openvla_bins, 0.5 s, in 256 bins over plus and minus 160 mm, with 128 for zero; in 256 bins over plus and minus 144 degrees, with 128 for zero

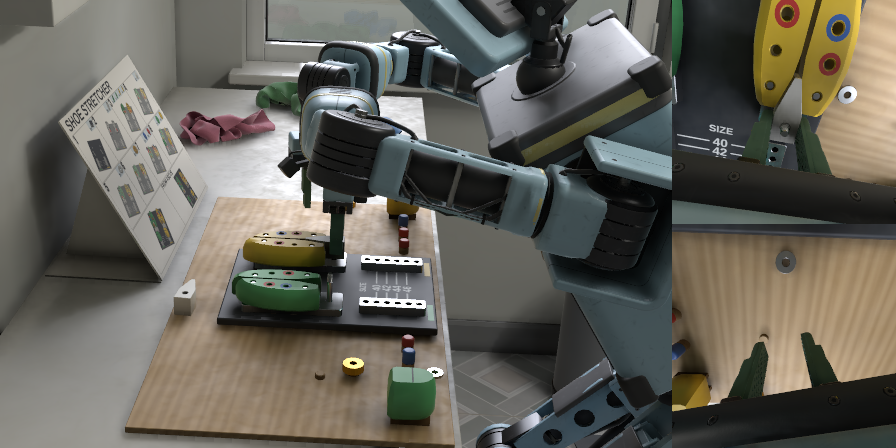R -27 -43 1827, -3 92 39, -98 5 -21, 38. L 1 30 1689, -5 92 39, 4 -39 92, 25. Base. Camera 757, 3 -92 -39

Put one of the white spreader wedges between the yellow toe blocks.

128 128 128 128 128 128 87 128 132 130 128 128 128 82 128 128 128
